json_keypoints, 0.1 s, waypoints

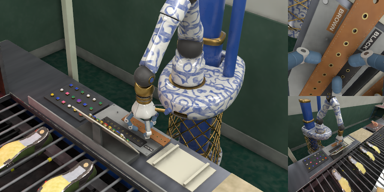R 423 -40 26, -1 0 -100, 95 -32 -1, 45, tips 0 -34 134, 25 16 132, -24 16 132. Base. Camera 1563 471 1068, -75 -34 -57, -42 91 2
{"arm": {"points": [424.1, -39.9, 146.5, 391.9, -29.2, 26.8, 453.8, -50.0, 26.1], "thumb": [0.0, -33.7, 134.0], "index": [24.6, 16.2, 132.0], "middle": [-24.1, 15.9, 132.0]}, "base": [0.0, 0.0, 0.000]}

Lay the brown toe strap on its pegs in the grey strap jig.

{"arm": {"points": [422.1, -49.0, 144.6, 396.5, -41.2, 24.8, 445.1, -57.4, 24.3], "thumb": [0.0, -29.6, 133.2], "index": [23.4, 13.6, 131.4], "middle": [-23.4, 13.3, 131.6]}, "base": [0.0, -0.4, 0.000]}
